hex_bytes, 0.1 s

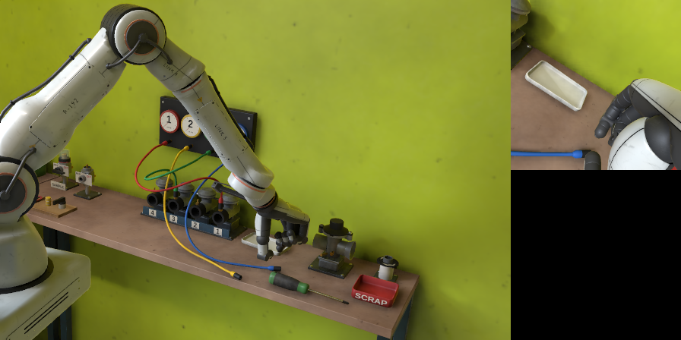R 103 679 1352, 6 100 2, 61 -5 79, 11, tips 24 43 155, 25 90 157, 9 62 105, -14 58 94, -30 56 85. Base. Camera 724, 2 32 95, 100 -7 0

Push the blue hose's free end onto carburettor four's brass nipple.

7EA80D8668277B87D6EBB800800800800800800800800800800800800800800800800800800
